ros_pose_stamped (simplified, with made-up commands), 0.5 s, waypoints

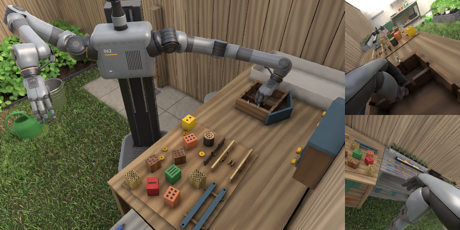R 451 -260 324, 0 1 -100, 94 34 1, 96, tips 17 -13 122, 29 106 123, 6 107 125, -18 107 121. L 174 698 52, -5 -12 -99, -68 73 -6, 1, tips 16 -37 123, 24 -55 124, 6 -54 124, -14 -43 56. Base. Camera 1196 232 946, -73 -1 -68, 3 100 -5
right_pose: {position: {x: 0.4513, y: -0.2598, z: 0.3237}, orientation: {x: -0.576, y: -0.817, z: -0.004, w: 0.001}}
right_gripper: {position: 0.0960}
right_thumb: {thumb_x: 0.0168, thumb_y: -0.0127, thumb_z: 0.1219}
right_index: {index_x: 0.0291, index_y: 0.1060, index_z: 0.1235}
right_middle: {middle_x: 0.0056, middle_y: 0.1070, middle_z: 0.1246}
right_ring: {ring_x: -0.0180, ring_y: 0.1068, ring_z: 0.1211}
left_pose: {position: {x: 0.1741, y: 0.6978, z: 0.0516}, orientation: {x: 0.366, y: -0.929, z: 0.046, w: 0.043}}
left_gripper: {position: 0.0014}
left_thumb: {thumb_x: 0.0162, thumb_y: -0.0366, thumb_z: 0.1232}
left_index: {index_x: 0.0242, index_y: -0.0549, index_z: 0.1242}
left_middle: {middle_x: 0.0056, middle_y: -0.0540, middle_z: 0.1243}
left_ring: {ring_x: -0.0136, ring_y: -0.0430, ring_z: 0.0563}
base: {forward: 0.0000, left: 0.0000, turn_left: 0.000}

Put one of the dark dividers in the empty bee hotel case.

right_pose: {position: {x: 0.4514, y: -0.2599, z: 0.3236}, orientation: {x: -0.576, y: -0.817, z: -0.004, w: 0.001}}
left_pose: {position: {x: 0.1754, y: 0.6982, z: 0.0467}, orientation: {x: 0.366, y: -0.929, z: 0.046, w: 0.042}}
left_gripper: {position: 0.0000}
left_thumb: {thumb_x: 0.0224, thumb_y: -0.0724, thumb_z: 0.1043}
left_index: {index_x: 0.0232, index_y: -0.0365, index_z: 0.1153}
left_middle: {middle_x: 0.0056, middle_y: -0.0351, middle_z: 0.1124}
left_ring: {ring_x: -0.0135, ring_y: -0.0431, ring_z: 0.0563}
